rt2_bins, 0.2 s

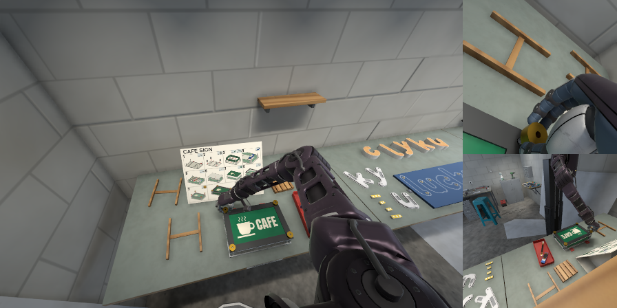R 477 -195 911, 0 0 -100, 50 87 0, 18, tips 12 23 104, 19 53 105, 5 55 105, -9 36 47, -18 35 43. Base. Head -28 42. Camera 125 -42 1606, 66 -34 -67, -47 -89 0

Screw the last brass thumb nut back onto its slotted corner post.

0 126 129 126 128 128 128 243 128 128 128 128 128 128 128 128 128 128 128 128 128 128 128 128 128 128 128 128
